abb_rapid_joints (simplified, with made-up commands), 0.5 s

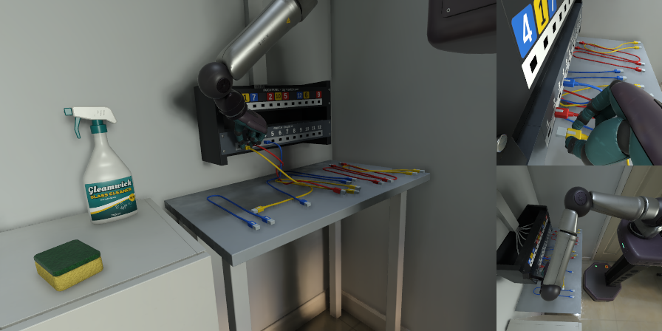R joints -9 83 46 74 82 -90 15, 595 174 936, 53 -10 -84, -18 -98 1, 2, tips 16 35 124, 16 59 126, 6 45 62, -10 43 56, -22 42 51. Torso joints 870. Base. Camera -43 588 1031, 82 -53 -20, -56 -83 -8
MoveAbsJ [-8.5,83.5,45.7,73.8,82.0,-89.5,14.5], v10, fine, tool0;
g_MoveTo 2.1;
Set_thumb [16.0,34.8,124.2];
Set_index [15.7,58.7,125.5];
Set_middle [6.4,45.2,62.3];
Set_ring [-10.0,43.0,55.5];
Set_little [-21.8,42.1,51.1];
Set_torso [869.8];
Set_base [0.0,0.0,0.0];

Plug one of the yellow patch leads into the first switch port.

MoveAbsJ [-8.4,83.6,45.8,72.6,82.1,-88.8,11.4], v20, fine, tool0;
g_MoveTo 0.5;
Set_thumb [17.0,45.5,121.0];
Set_index [17.7,47.3,122.3];
Set_middle [6.3,45.2,63.1];
Set_ring [-10.1,43.3,55.3];
Set_little [-21.3,41.6,51.9];
